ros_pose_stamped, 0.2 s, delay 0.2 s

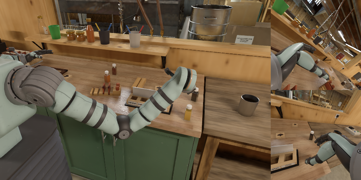R 392 -642 1057, 36 35 -87, 73 -69 2, 60, tips 13 3 105, 18 76 105, 3 76 105. L 490 159 1127, 10 -99 5, -99 -10 -1, 81, tips 13 10 103, 18 -89 104, 3 -89 105. Base. Camera -340 -650 1494, 82 25 -51, 29 -96 0
right_pose: {position: {x: 0.3922, y: -0.6425, z: 1.0569}, orientation: {x: -0.886, y: -0.386, z: -0.241, w: 0.091}}
right_gripper: {position: 0.0603}
right_thumb: {thumb_x: 0.0129, thumb_y: 0.0029, thumb_z: 0.1047}
right_index: {index_x: 0.0182, index_y: 0.0758, index_z: 0.1051}
right_middle: {middle_x: 0.0032, middle_y: 0.0757, middle_z: 0.1052}
left_pose: {position: {x: 0.4896, y: 0.1591, z: 1.1267}, orientation: {x: 0.511, y: -0.464, z: 0.539, w: 0.482}}
left_gripper: {position: 0.0806}
left_thumb: {thumb_x: 0.0127, thumb_y: 0.0103, thumb_z: 0.1033}
left_index: {index_x: 0.0178, index_y: -0.0890, index_z: 0.1043}
left_middle: {middle_x: 0.0034, middle_y: -0.0895, middle_z: 0.1053}
base: {forward: 0.0000, left: 0.0000, turn_left: 0.000}

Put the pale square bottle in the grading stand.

right_pose: {position: {x: 0.3609, y: -0.7018, z: 1.0443}, orientation: {x: -0.932, y: -0.262, z: -0.243, w: 0.064}}
right_gripper: {position: 0.0602}
right_index: {index_x: 0.0182, index_y: 0.0760, index_z: 0.1051}
right_middle: {middle_x: 0.0032, middle_y: 0.0759, middle_z: 0.1052}
left_pose: {position: {x: 0.4898, y: 0.1591, z: 1.1268}, orientation: {x: 0.511, y: -0.464, z: 0.540, w: 0.482}}
